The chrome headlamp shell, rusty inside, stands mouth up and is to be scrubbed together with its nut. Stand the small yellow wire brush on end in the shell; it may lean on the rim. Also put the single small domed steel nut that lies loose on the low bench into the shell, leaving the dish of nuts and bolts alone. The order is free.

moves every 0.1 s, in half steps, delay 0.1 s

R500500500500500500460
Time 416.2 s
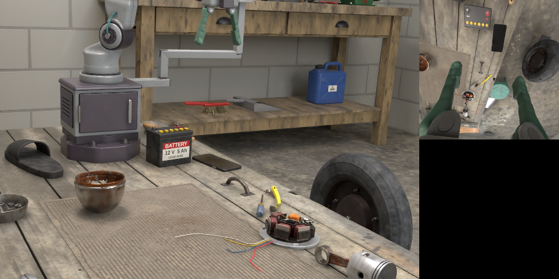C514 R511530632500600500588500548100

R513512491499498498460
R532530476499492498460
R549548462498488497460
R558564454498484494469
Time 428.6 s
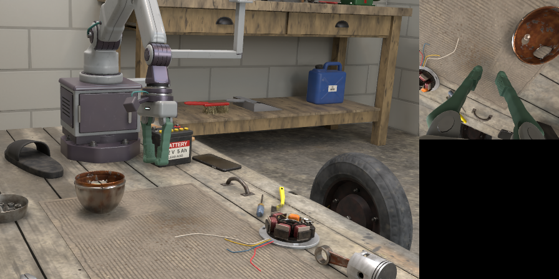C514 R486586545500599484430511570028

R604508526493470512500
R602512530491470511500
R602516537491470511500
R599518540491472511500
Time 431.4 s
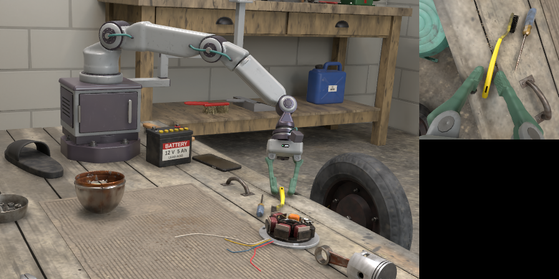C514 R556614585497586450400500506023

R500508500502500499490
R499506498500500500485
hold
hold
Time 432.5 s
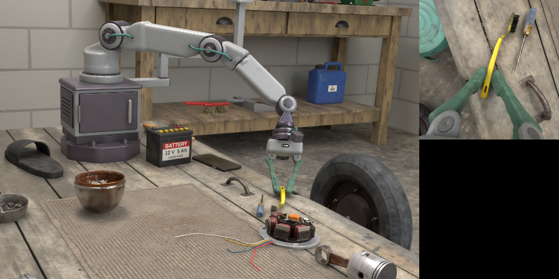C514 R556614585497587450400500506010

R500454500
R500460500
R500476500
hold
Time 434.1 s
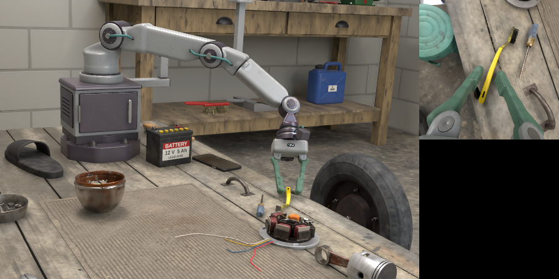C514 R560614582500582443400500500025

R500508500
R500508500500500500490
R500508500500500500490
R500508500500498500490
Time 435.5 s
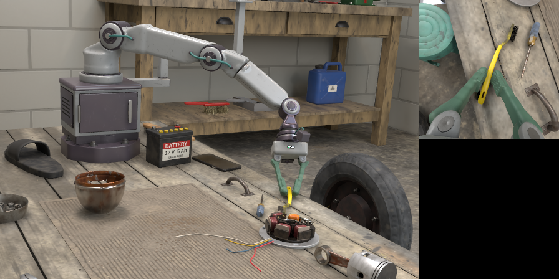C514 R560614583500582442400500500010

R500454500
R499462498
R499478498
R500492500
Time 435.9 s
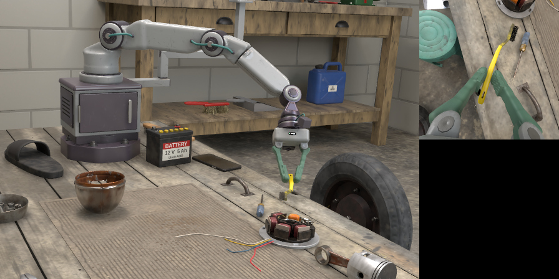C514 R560605582500582442400500500010

hold
hold
R507492500506504491500
R517482501510510483500
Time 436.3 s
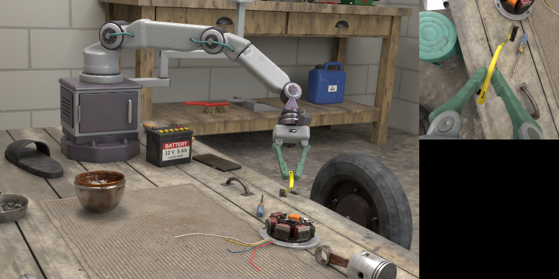C514 R561603583501583444400502501010

R524472500515514476500
R529466500516516470500
R531462499516518470500
R533458499516516470500
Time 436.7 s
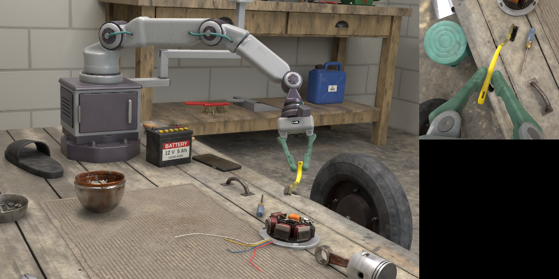C514 R565598583511587451403519512010

R532454498515516468500
R531452496515518468500
R533450495516518470500
R532448493515516468500
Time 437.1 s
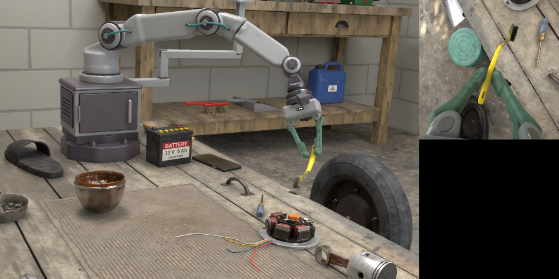C514 R572588582525588459412538528010

R530444492515516468500
R529444490515516468500
R529444490515516468500
R527444487513518469500
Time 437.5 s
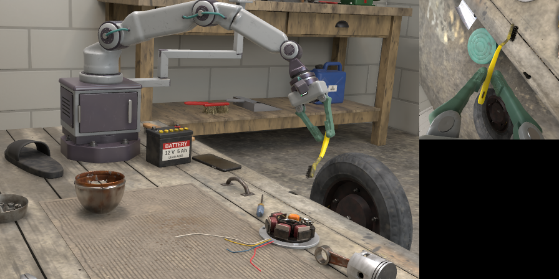C514 R579576580541584465427553543010

R526448485513518469500
R525448483512516468500
R523452480512518468500
R522452478512518468500
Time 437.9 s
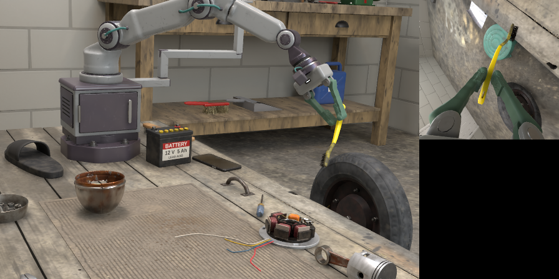C514 R584564577555576467447563557010

R520456477512518468500
R517460472512518468500
R514462467512520468500
R511464466510520469500
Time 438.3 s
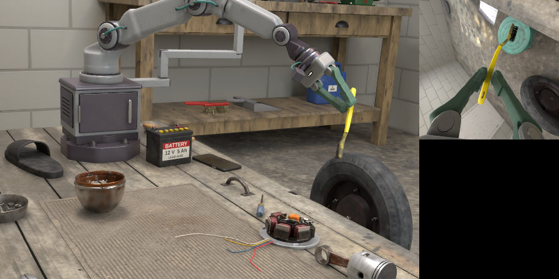C514 R588555571567565465472566569010

R507468464509520470500
R505470461509522470500
R501472458512522471500
R497472456512522471500
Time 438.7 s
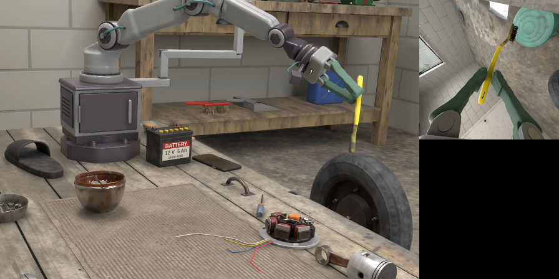C514 R590547562575550458502563578010

R492472452509524470500
R488474450507526471500
R484476451508526473500
R481476450508524473500
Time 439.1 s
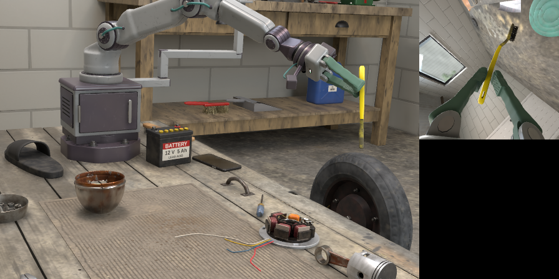C514 R588542553576539448526556579010

R475476449507526474500
R470478448507526474500
R464480447508528473500
R462482446507528474500
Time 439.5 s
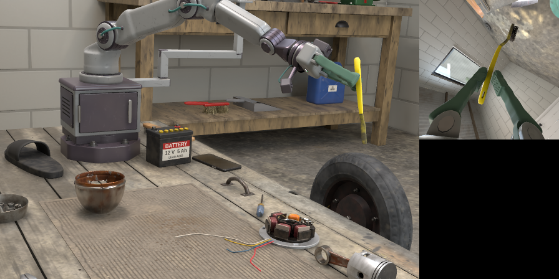C514 R583537542572527436550544575010

R457484447507528474500
R454486449507528474500
R452488450506530477500
R448490451506530477500
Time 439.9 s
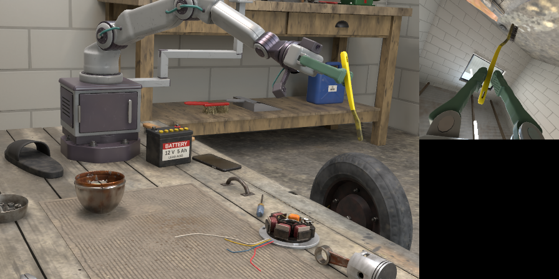C514 R573534531561518423572528564010

R442492452506530477500
R440496454506532477500
R437498456505532479500
R433502458505532479500
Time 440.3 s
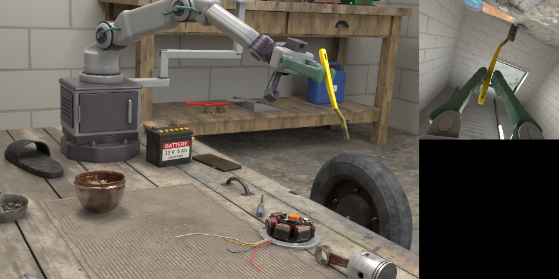C514 R561533520545513412588511546010

R431502462505532479500
R430504467505532479500
R427508470505534479500
R425510471505534482500
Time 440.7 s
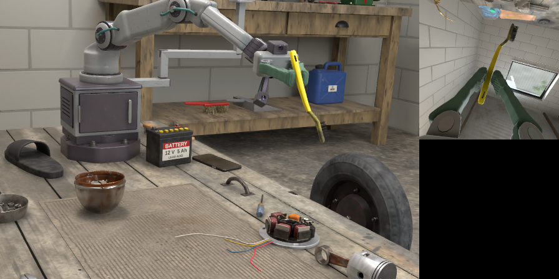C514 R546533512525511404597495524010

R424512476505534482500
R422514480505534482500
R421518483506534484500
R419520487506536484500
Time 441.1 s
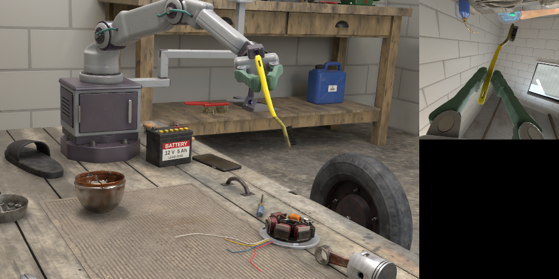C514 R529536507502513401598481499010

R421522493506536484500
R421522497504536485500
R420524503506536487500
R421526507506536487500
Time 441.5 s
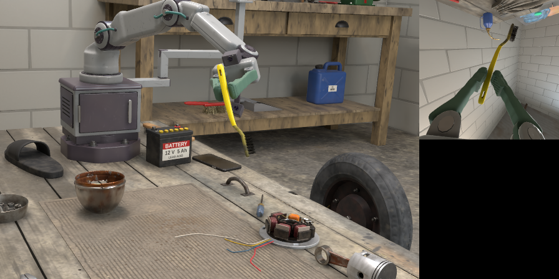C514 R512541506478519404592471473010

R423526511507536488500
R423528515507538488500
R425528521507538488500
R429526523507536488500
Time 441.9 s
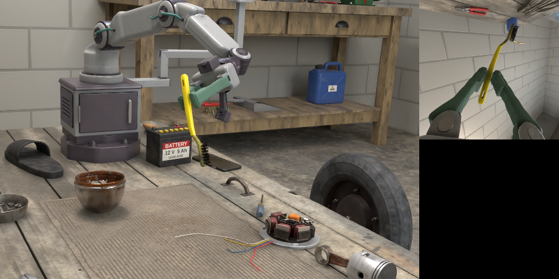C514 R494547509453527416576464446010

R432526528508538490500
R435524532508538490500
R436524538508538490500
R440522540509536492500
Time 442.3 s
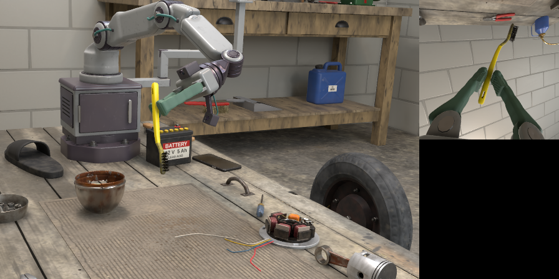C514 R481552514436535431558462428010

R444522542509536492500
R448522545511538491500
R453518548512538492500
R456516553512538492500
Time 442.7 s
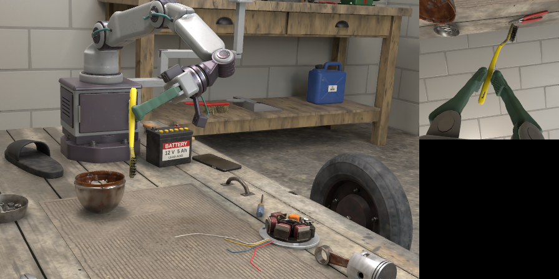C514 R469557524423544453533465412010

R462514554510536493500
R465512555512536492500
R470510556512536492500
R474508558513538491500
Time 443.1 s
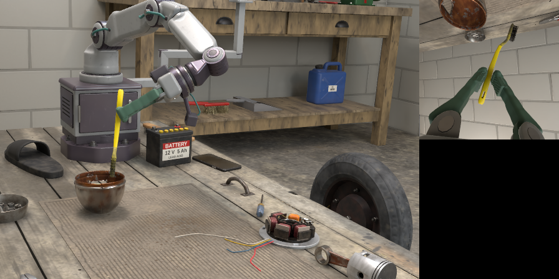C514 R461560535417551479507471404010

R480506559514536493500
R484502562516536494500
R487500559517534496500
R492498556516532494500
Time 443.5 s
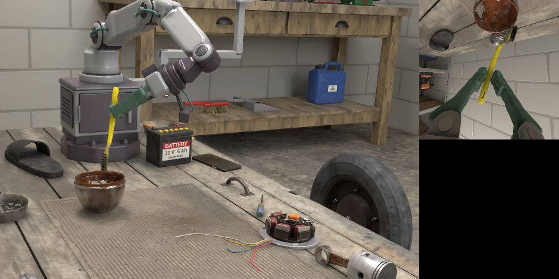C514 R457561548418556507480482404010

R496498544514526496500
R497496531511518498500
R498498516506510498500
hold
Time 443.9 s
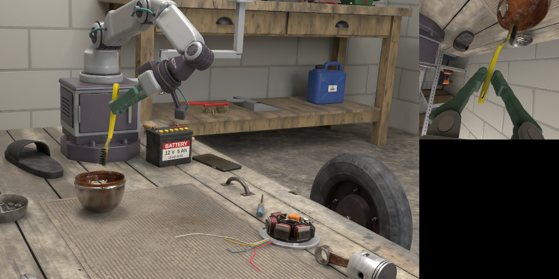C514 R456560557422557525464491407010

R500500500
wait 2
R501526497500498500500
R499556496501496502500
R498574497501494502500
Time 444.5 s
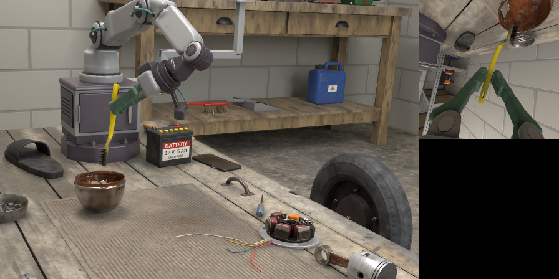C514 R456564557422557525464492407010

R498578497501494502500
R499568498500494500500
R499552498
R500534500494500502500
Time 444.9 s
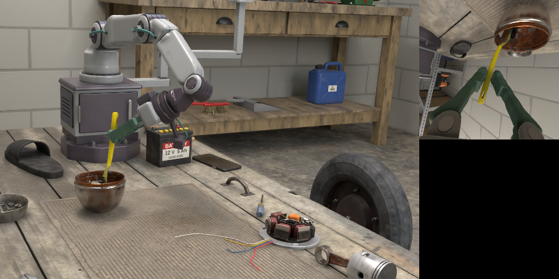C514 R456579556420556522468492406010

R501522502491500504500
R502514503491500504500
R502508503492500503500
R501504502496500501500
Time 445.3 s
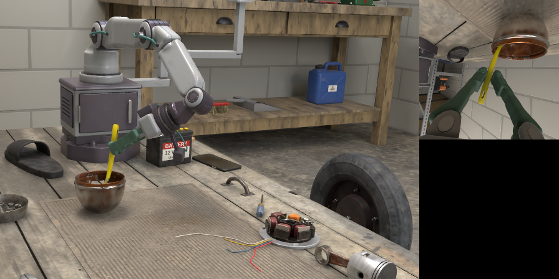C514 R456584556419555520468486406010

R500502500497500499538
R500500500500500500500
hold
hold
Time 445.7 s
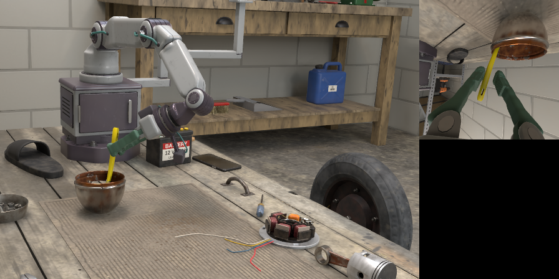C514 R456584557419555518468484407027

hold
hold
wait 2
R511484498499500496500
R524468496498500489540
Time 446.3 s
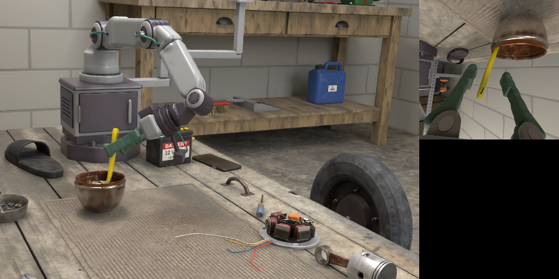C514 R456584557419555518468485406048

R533456495496502486540
R535452495494502484540
R538446496496500483538
R538444496498498482500
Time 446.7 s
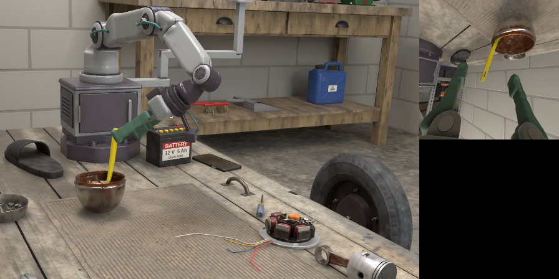C514 R463574556425564517466485407091

R531456499498500487500
R520470501499500491500
R510484501
R503496498499500498500
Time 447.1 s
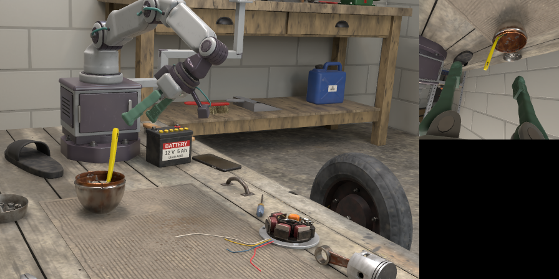C514 R469566555431571516465487407100

hold
R500500500
hold
hold
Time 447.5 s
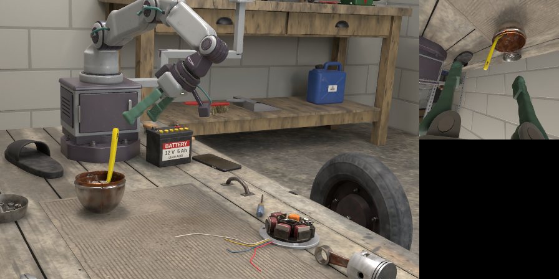C514 R469565555432571515465487407100

hold
hold
hold
hold
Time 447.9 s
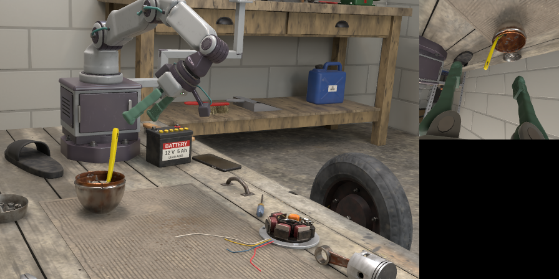C514 R469565555432571515465487407100

hold
hold
hold
hold
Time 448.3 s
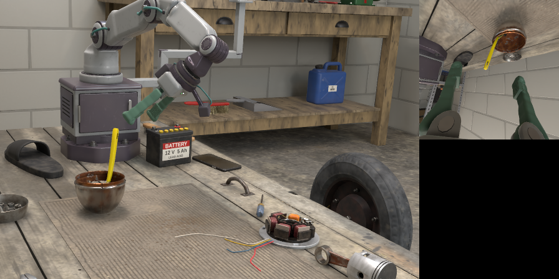C514 R469565555432571515465487407100

done
